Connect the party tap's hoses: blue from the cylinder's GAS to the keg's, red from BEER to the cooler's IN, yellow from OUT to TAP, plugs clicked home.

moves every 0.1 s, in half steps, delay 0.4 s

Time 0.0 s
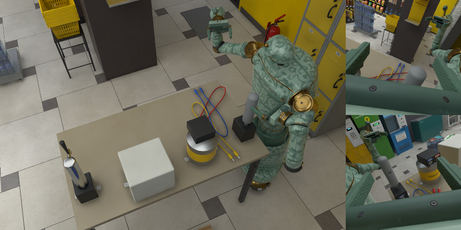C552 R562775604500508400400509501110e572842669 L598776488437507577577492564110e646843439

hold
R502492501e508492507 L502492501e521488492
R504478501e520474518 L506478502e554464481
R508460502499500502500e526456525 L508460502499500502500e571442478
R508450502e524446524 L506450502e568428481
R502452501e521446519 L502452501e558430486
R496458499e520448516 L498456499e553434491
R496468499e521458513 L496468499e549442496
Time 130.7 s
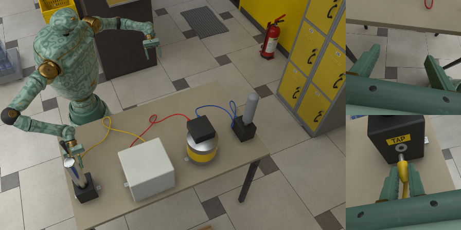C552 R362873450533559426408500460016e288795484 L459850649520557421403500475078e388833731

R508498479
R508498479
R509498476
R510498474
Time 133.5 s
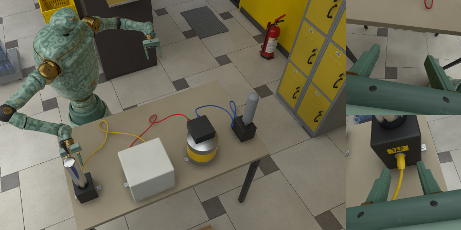C552 R361867449535558427410500457046e282789487 L459850649520557421403500475078e388833731

R466476511500486500500e466470544
R484490504e485488521
Re496498505
hold
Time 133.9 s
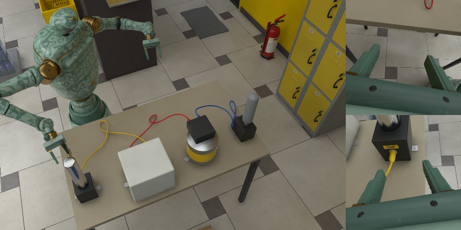C552 R345855455547558434419500442064e266772501 L459850649520557421403500475078e388833731

hold
hold
hold
hold
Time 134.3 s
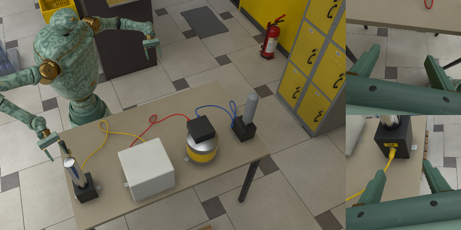C552 R340851457552558438424500436064e262768506 L459850649520557421403500475078e388833731

hold
hold
hold
hold
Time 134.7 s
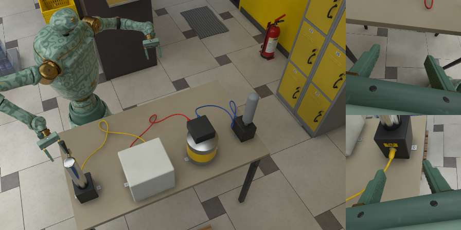C552 R340851456552558438424500436064e262768506 L459850649520557421403500475078e388833731

hold
hold
hold
hold
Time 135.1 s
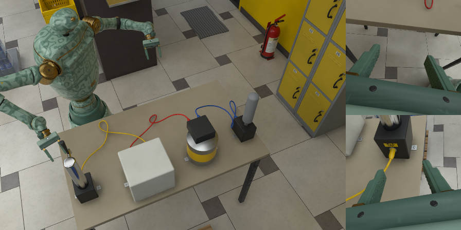C552 R340851456552558438424500436064e262768506 L459850649520557421403500475078e388833731

done
